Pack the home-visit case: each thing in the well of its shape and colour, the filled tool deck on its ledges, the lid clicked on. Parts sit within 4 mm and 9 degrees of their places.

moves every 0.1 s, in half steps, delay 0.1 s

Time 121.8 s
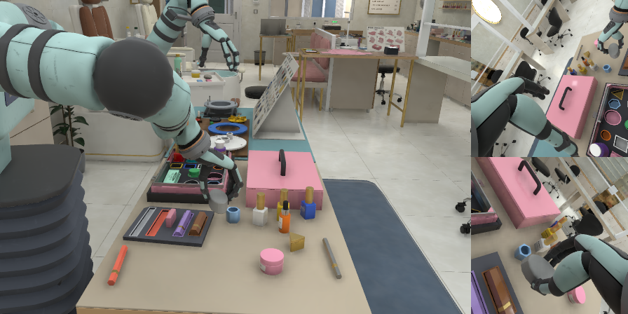C522 R490599447497600500597503525032t514516605i518561606m503561605e468526368 L487544523500600500416500554081t513510603i518411604m503410605e422554554

R458480598501520504500
R458488598502520506500e508498617
R458492598502520506500
R458496598501520504500
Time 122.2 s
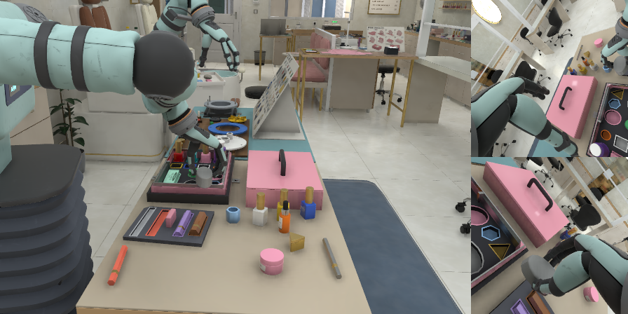C522 R481595469493600501599507510032t513516605i518561606m503561605e472526392 L487544523500600500416500554081t513510603i518411604m503410605e422554554

R460506596501520504500
R464514588503518503500
R473532562503512503500
R483546534502506501500
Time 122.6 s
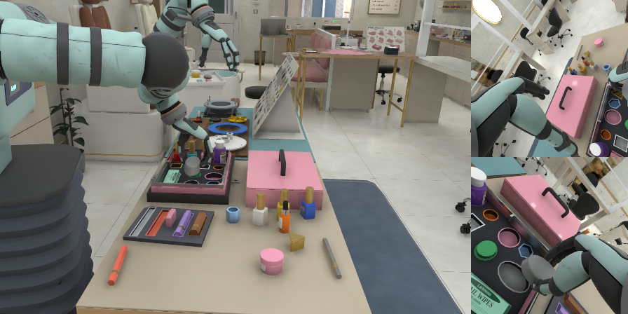C522 R473598489490599503599510495032t513516605i518561606m503561605e468528417 L487544524500600500416500554081t513510603i518411604m503410605e422554554

R493544511
R499532498502500499500
R501516496
hold
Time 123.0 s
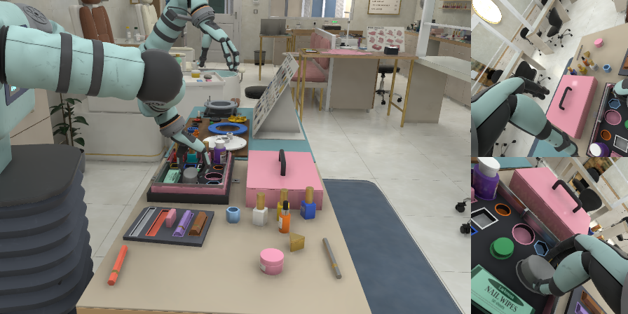C522 R472607492489599504599511493032t513516605i518561606m503561605e464535423 L487544523500600500416500554081t513510603i518411604m503410605e422554554

R498498499
hold
hold
R499502496502502499500
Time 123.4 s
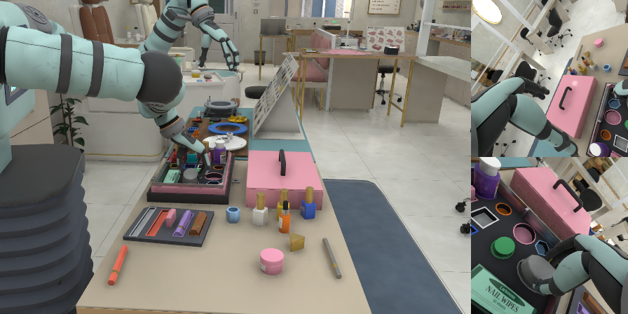C522 R472608493489599504599511494032t513516605i518561606m503561605e464536423 L487544524500600500416500554081t513510603i518411604m503410605e422554554

R499508496504502501500
R499508498
R499504498
R501500496
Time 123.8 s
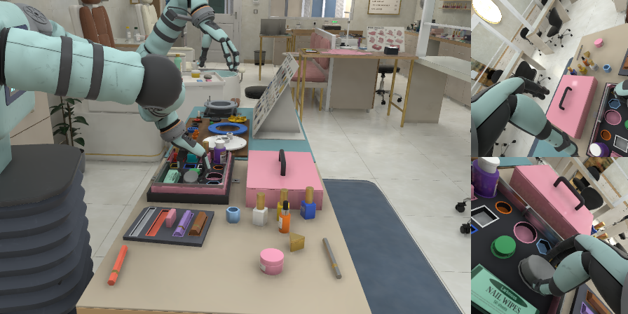C522 R472610492489599506599512493032t513516605i518561606m503561605e464537422 L487544524500600500416500554081t513510603i518411604m503410605e422554554

R500498494
R498500494498500494500
R495502497497500490500
R494502502497500489500
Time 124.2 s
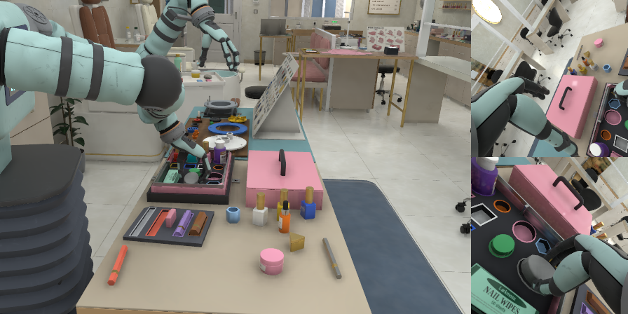C522 R472610492491600505599509493032t513516605i518561606m503561605e464537422 L487544524500600500416500554081t513510603i518411604m503410605e422554554

R494500502497500489500
R496498499498500492500
hold
hold
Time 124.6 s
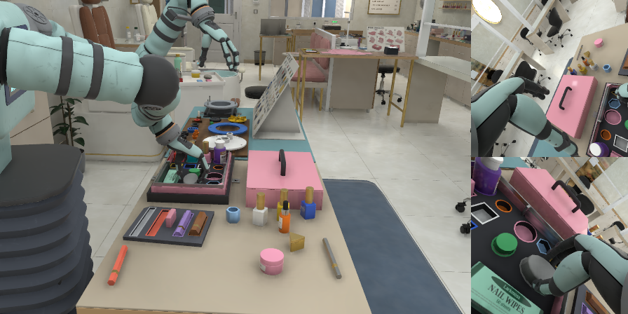C522 R472611492498600503600502493032t513516605i518561606m503561605e463538425 L487544524500600500416500554081t513510603i518411604m503410605e422554554

hold
hold
R499498496
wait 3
R498504499t501506499i500496499m500498499
R498512499t500501500i500499500m500499500
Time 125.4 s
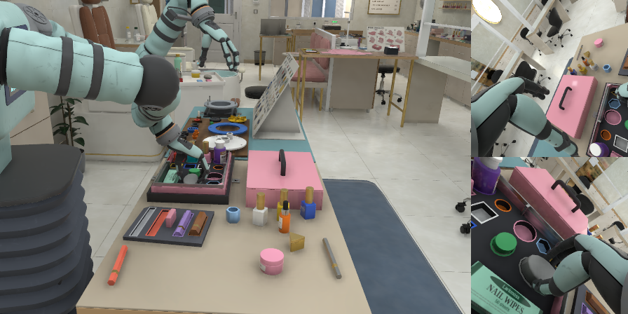C522 R472611492498600503600502493032t513516605i518561606m503561605e463538425 L487544524500600500416500554081t513510603i518411604m503410605e422554554

R499508496t500499500i500501500m500501500
Rt500499500i500502500m500502500
R498496499t500498500i500503500m500503500
R498492499t500498500i500503500m500503500
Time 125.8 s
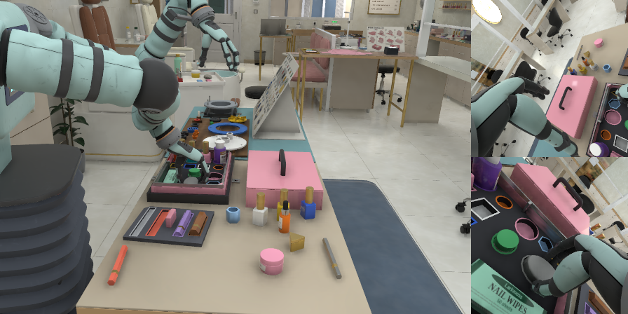C522 R472613492498600503600502493036t513514605i518562606m503562605e462539425 L487544524500600500416500554081t513510603i518411604m503410605e422554554

R498480499t500495500i500506500m500505500
R501468496t500497500
R509452489
R516440478498500499500i499501500
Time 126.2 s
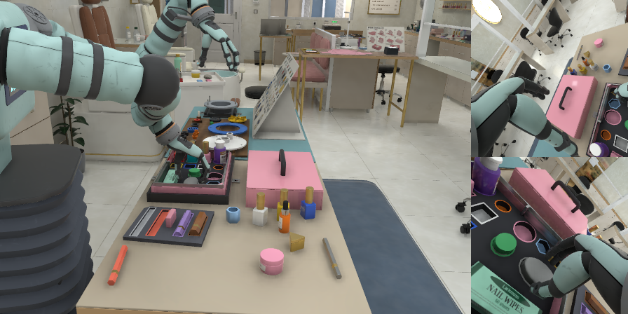C522 R472610492498600503600502493045t513510605i518567606m503567605e463537424 L487544524500600500416500554081t513510603i518411604m503410605e422554554

R535440462498498499500t500501500
R549448448498498499500
R552466445
R546482451498500499500
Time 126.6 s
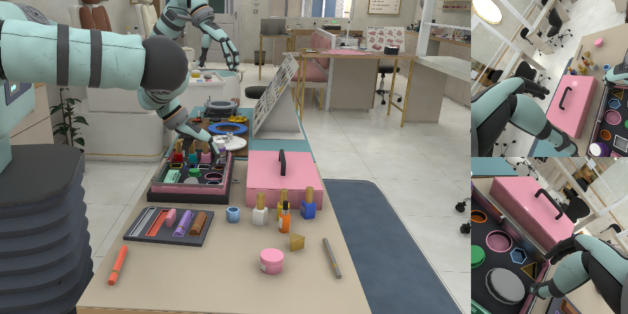C522 R479598485499600502600501494045t513510605i517569606m503568605e468528416 L487544524500600500416500554081t513510603i518411604m503410605e422554554

R533496463
R520506477498500499500
R507506489
hold
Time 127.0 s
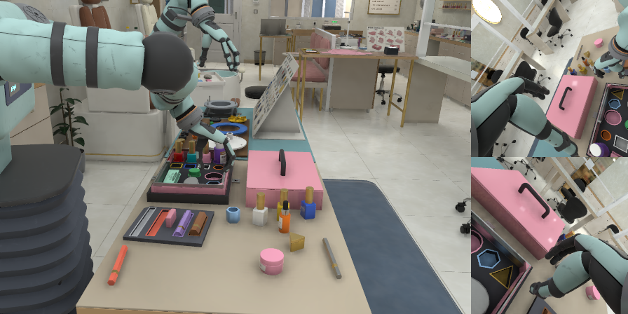C522 R487597477500600500600500494045t513511605i517569606m503568605e470527408 L487544523500600500416500554081t513510603i518411604m503410605e422554554

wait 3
R499496498
hold
hold
R498496499
Rt500498500i500503500m500496499
Rt500491501i499510501m500485491
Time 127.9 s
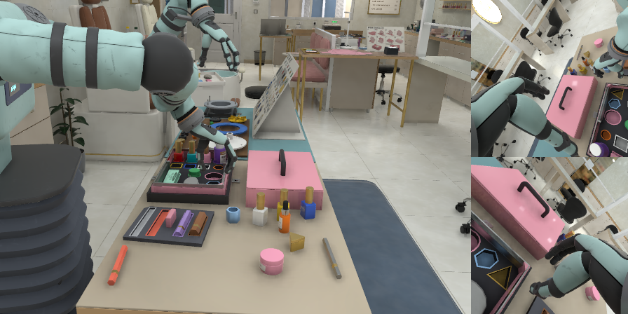C522 R488597477500600500600500494045t513511605i517569606m503568605e470527408 L487544524500600500416500554081t513510603i518411604m503410605e422554554

Rt500484500i497514500m501474476
Rt500482498i496514498m502474464
Ri497511497m502486470
Rt500493498i498507498m501495482
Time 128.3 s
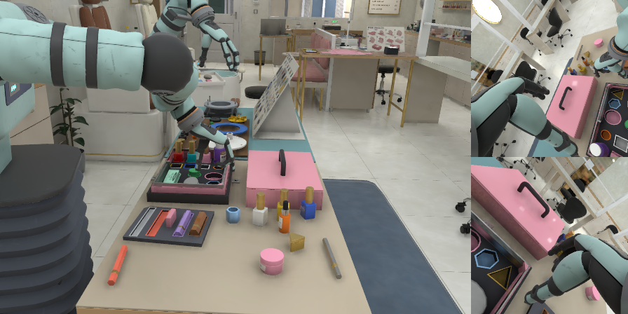C522 R488597477500600500600500494053t513496605i515582606m504542582e470527408 L487544524500600500416500554081t513510603i518411604m503410605e422554554

Rm500499493
Rm500499496
hold
R501494496t500507501i500492501
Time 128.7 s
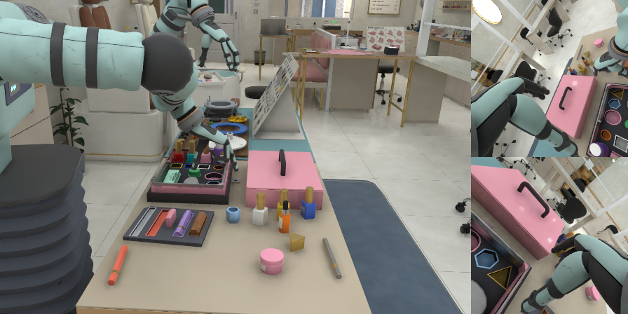C522 R488597477500600500600500494061t513490603i513589604m505537563e470527408 L487544524500600500416500554081t513510603i518411604m503410605e422554554

R511484486t500511498i500486494
R525476472500498500500t500514493i500484490
R541480456t500513487i500488487
R554488442t500511489i500490492
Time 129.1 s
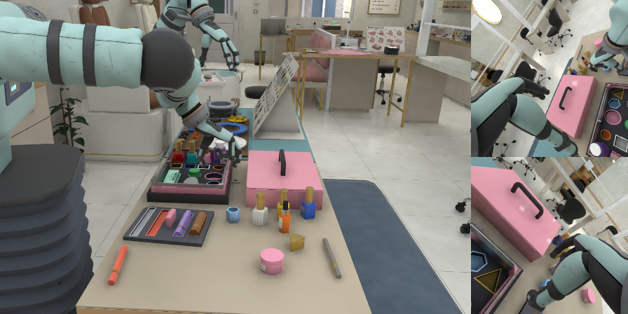C522 R492594473500600500600500495039t513503600i513572597m505537562e471526404 L487544524500600500416500554081t513510603i518411604m503410605e422554554

R563494433500498500500t500511493i501490497
R570496427t500510497i501490499e501496435
R572498426502498499500t501506499i501495500e499496440
R572498426i501496500
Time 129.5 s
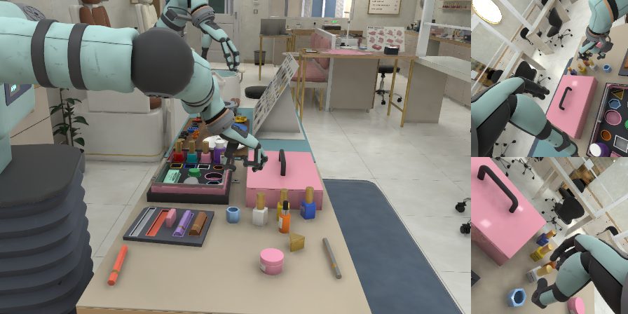C522 R507594458500600500600500496020t513516591i514560592m505537562e472525390 L487544523500600500416500554081t513510603i518411604m503410605e422554554

R572502426500498500500
R572506426i500498500
R570512427499498498500t500503500
R569518429t500504500
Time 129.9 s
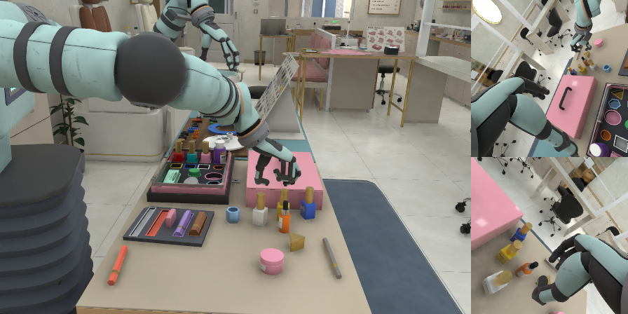C522 R523595442499600500600501498017t514518591i514557592m505537562e471525379 L487544523500600500416500554081t513510603i518411604m503410605e422554554

R567526430t500501499i500498499
R567532432500498500500t500505498i501494498m500500498
R561542438t500501500i500499500m500500501e497528505
R552550445501498498500t500504499i500497499m500500499e498534515
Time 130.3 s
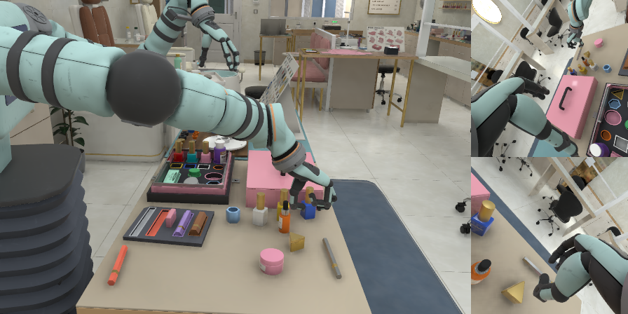C522 R539602427499600500600501499011t514522590i515554590m505537561e469530374 L487544523500600500416500554081t513510603i518411604m503410605e422554554

R540550459t500499501i499503501m500500501
R524548474
R509542489
R501528498
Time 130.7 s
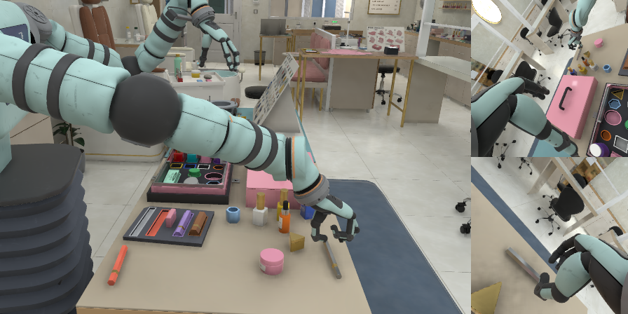C522 R547613419500600500600500500012t514522590i514556591m505536562e469537377 L487544523500600500416500554081t513510603i518411604m503410605e422554554

R498512501
hold
R496498499
hold
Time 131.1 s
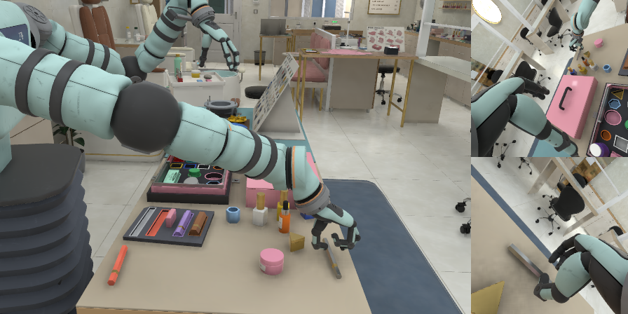C522 R547616419500600500600500500012t514522591i514557591m505537562e468540379 L487544523500600500416500554081t513510603i518411604m503410605e422554554

R498500501
R498510501
R496520501
R496520501
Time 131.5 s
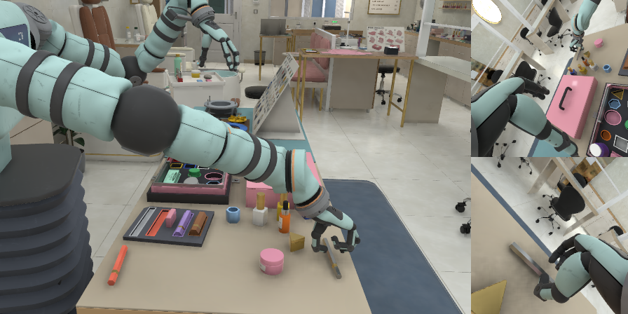C522 R547619419500600500600500500012t514522591i514557591m505537562e468541380 L487544523500600500416500554081t513510603i518411604m503410605e422554554

R496516501500498500500
hold
R496500499
hold
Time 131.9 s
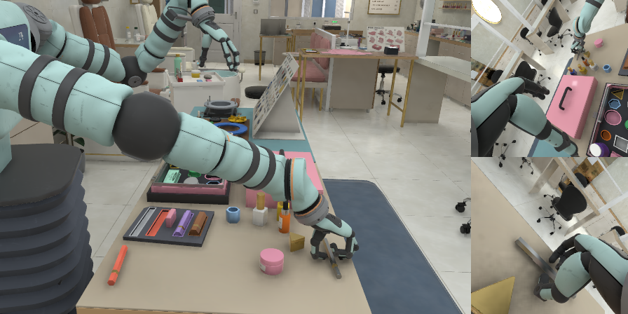C522 R547622419500600500600500501012t514522591i514557591m505537562e468544382 L487544523500600500416500554081t513510603i518411604m503410605e422554554

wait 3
Rt501505500i501495500
hold
hold
Ri500496501
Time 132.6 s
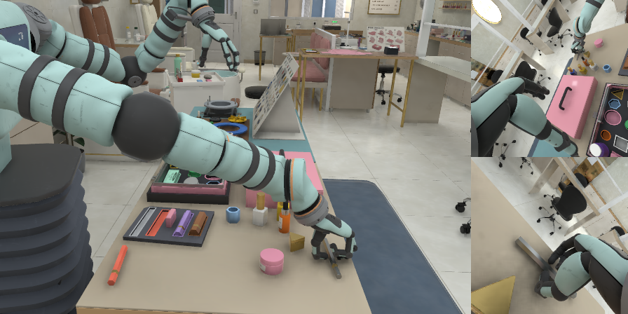C522 R547622419500600500600500501007t515525591i515553591m505537562e468544382 L487544523500600500416500554081t513510603i518411604m503410605e422554554

Ri500496501
Rt500502500i500495500
Rt500502500i501495500
Rt500499500i500499500
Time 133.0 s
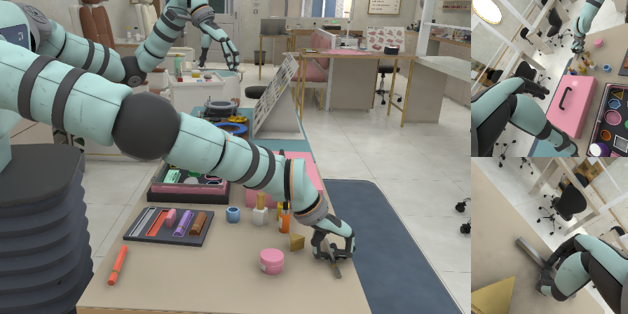C522 R547622419500600500600500501003t515527591i515549592m505537562e468544382 L487544523500600500416500554081t513510603i518411604m503410605e422554554

Rt500501499i500498499
Rt500504498i500496498m500500497
hold
Rt500505498i501496498
Ri501496498m500500497
